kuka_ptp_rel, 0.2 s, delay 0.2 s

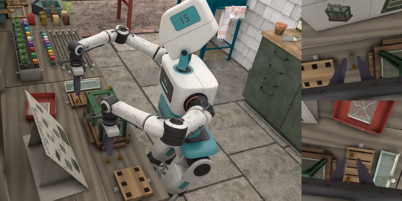R joints 109 32 -108 71 -72 89 -153, 562 -225 100, 0 0 -100, 16 -99 0, 34. L joints 116 45 -113 104 -73 83 -116, 450 219 77, 0 0 -100, 17 -99 0, 34. Torso joints 298. Base. Camera 614 1207 1079, -26 -77 -58, -96 24 11

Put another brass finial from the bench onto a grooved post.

R: PTP_REL {A1 -0.17, A2 -0.05, A3 -0.03, A4 0.01, A5 -0.07, A6 -0.17, A7 0.05}
L: PTP_REL {A1 -0.14, A2 0.01, A3 -0.06, A4 0.05, A5 -0.13, A6 -0.13, A7 0.05}
